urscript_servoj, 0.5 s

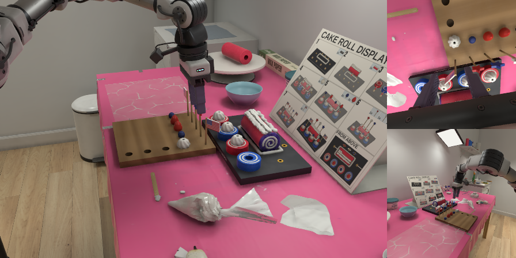R joints -62 109 92 115 -103 -77 -51, 700 29 902, 8 0 -100, 2 100 0, 49. Torso joints 581. Base. Camera 455 -801 1280, 24 86 -46, 96 -28 -1
servoj([-1.0831, 1.8998, 1.6125, 2.0036, -1.7938, -1.3442, -0.8849])
rq_move(141)
set_torso([0.581])
set_base([0.000, 0.000, 0.0000])

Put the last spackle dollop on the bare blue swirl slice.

servoj([-1.1739, 1.8341, 1.7376, 2.1635, -1.5993, -1.2185, -0.9654])
set_base([0.000, 0.000, -0.0006])
